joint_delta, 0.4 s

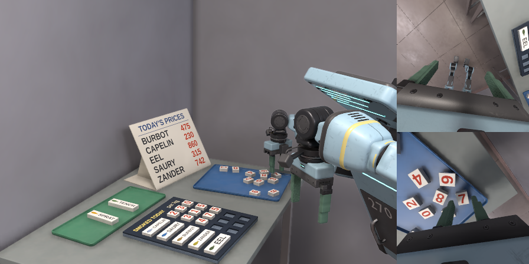R joints -45 43 87 109 81 -102 -131, 103 -671 42, 0 0 -100, -98 -21 0, 40. L joints 146 23 -89 101 -63 97 -100, 428 62 249, 0 0 -100, 0 -100 0, 110. Torso joints 389. Base. Camera 1025 956 741, -32 -90 -28, -94 33 0

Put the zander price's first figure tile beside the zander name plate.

R508492473501487521504500 B500500500
